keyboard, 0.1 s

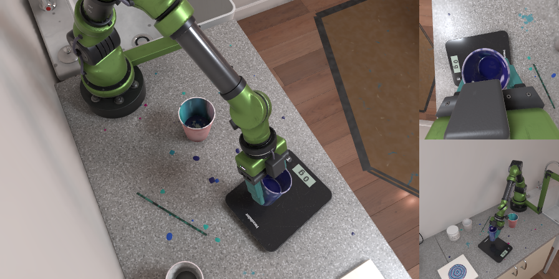R 145 709 216, 28 89 -37, -76 -3 -65, 58. Camera 829, 2 91 42, 100 -2 0

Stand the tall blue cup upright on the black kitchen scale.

> d5 f9 s1 q1 x5
